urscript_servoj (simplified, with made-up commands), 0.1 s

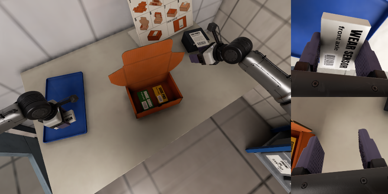R joints 54 54 -55 95 73 -51 -4, 629 -290 177, 57 42 -71, 60 -80 0, 56. L joints 68 67 -91 116 72 -75 -18, 418 344 77, 0 0 -100, -94 -34 0, 53. Torso joints 351. Base. Head -6 66. Camera 219 -5 677, 41 -4 -91, -11 -99 0
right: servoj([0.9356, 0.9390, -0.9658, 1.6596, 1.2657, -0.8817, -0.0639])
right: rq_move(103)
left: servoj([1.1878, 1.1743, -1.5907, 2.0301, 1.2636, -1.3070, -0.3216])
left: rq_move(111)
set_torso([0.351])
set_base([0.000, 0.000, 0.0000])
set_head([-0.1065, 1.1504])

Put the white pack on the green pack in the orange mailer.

right: servoj([0.9359, 0.9395, -0.9657, 1.6605, 1.2654, -0.8825, -0.0630])
left: servoj([1.2223, 1.0675, -1.5736, 2.0683, 1.2751, -1.3876, 0.1562])
left: rq_move(137)
